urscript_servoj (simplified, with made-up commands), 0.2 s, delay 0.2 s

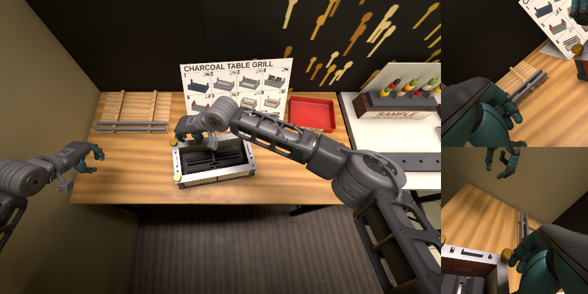R joints 63 14 -82 77 74 -47 -17, 533 109 176, 2 2 -100, 26 96 3, 38, tips 15 20 125, 24 74 125, 6 73 126, -10 40 66. L joints -25 54 15 120 50 -57 8, 436 411 193, 0 0 -100, -99 16 0, 24, tips 15 -27 124, 24 -67 125, 6 -66 125, -10 -40 66. Torso joints 724. Base. Head 1 66. Camera 219 1 824, 40 0 -91, 1 -100 0
right: servoj([1.0990, 0.2400, -1.4378, 1.3365, 1.2929, -0.8240, -0.2954])
right: rq_move(153)
right: set_thumb([0.015, 0.020, 0.125])
right: set_index([0.024, 0.074, 0.125])
right: set_middle([0.006, 0.073, 0.126])
right: set_ring([-0.010, 0.040, 0.066])
left: servoj([-0.4369, 0.9473, 0.2611, 2.0962, 0.8808, -1.0013, 0.1431])
left: rq_move(191)
left: set_thumb([0.015, -0.027, 0.124])
left: set_index([0.024, -0.067, 0.125])
left: set_middle([0.006, -0.066, 0.125])
left: set_ring([-0.010, -0.040, 0.066])
set_torso([0.724])
set_base([0.000, 0.000, 0.0000])
set_head([0.0112, 1.1541])

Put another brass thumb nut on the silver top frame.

right: servoj([1.0535, 0.5583, -1.4481, 1.6864, 1.0136, -0.8014, 0.1572])
left: servoj([-0.4360, 0.9489, 0.2618, 2.0979, 0.8804, -1.0044, 0.1450])
left: set_thumb([0.015, -0.028, 0.124])
left: set_middle([0.006, -0.067, 0.125])
set_torso([0.723])
set_base([0.000, 0.000, 0.0003])
set_head([0.0127, 1.1541])
